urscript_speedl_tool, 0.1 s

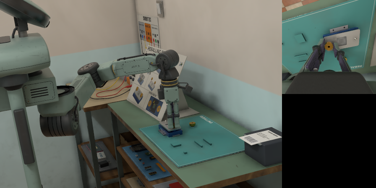R 63 579 1592, 0 100 0, -8 0 100, 24. Camera 638, -3 27 96, 99 11 0

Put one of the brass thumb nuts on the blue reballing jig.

speedl(in_tool([0.000, 0.001, 0.000, -0.01, 0.00, 0.22]), a=5)
rq_move(171)
